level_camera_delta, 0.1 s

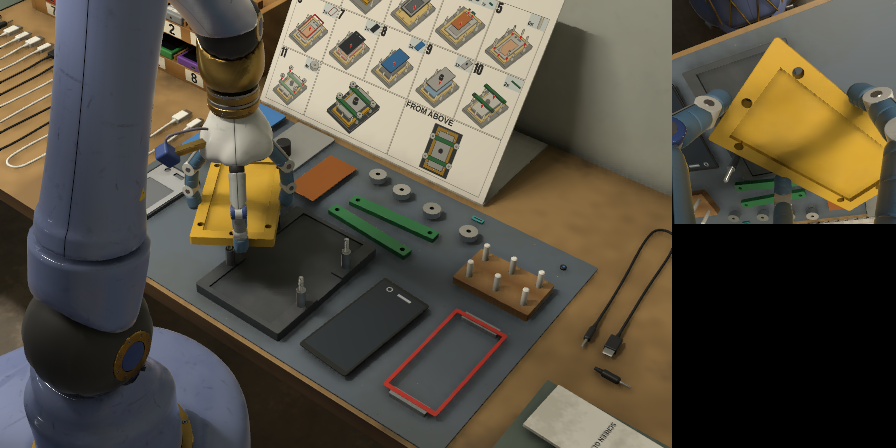R -101 769 918, 2 100 -7, -8 7 99, 108, tips 0 -57 149, 57 32 148, -55 30 149. Base. Camera 865, 1 65 76, 100 -2 0

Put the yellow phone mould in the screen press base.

R501500493508509500485t501501500i463494498m534496498 B500500500
